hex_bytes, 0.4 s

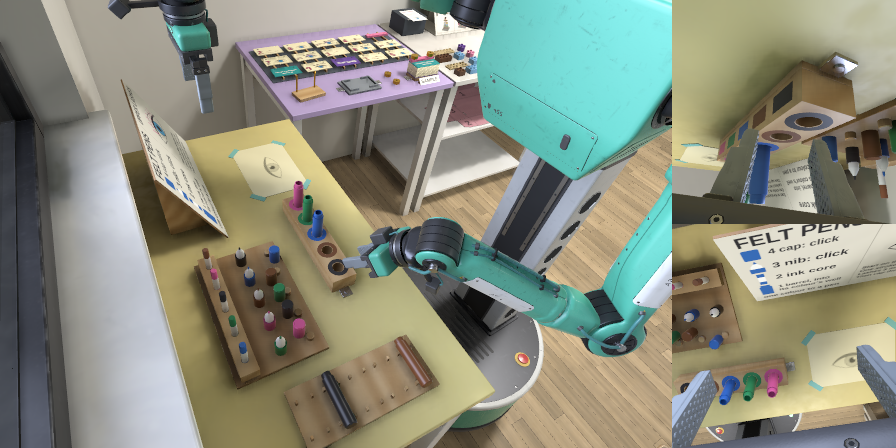R -220 390 687, 0 100 0, -46 0 89, 110. L 95 658 536, -57 71 41, -65 -9 -76, 40. Base. Camera 733, 6 72 69, 100 -8 0

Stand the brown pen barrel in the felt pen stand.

8008008008008008000009A88B66D688CB7592DA36800800800
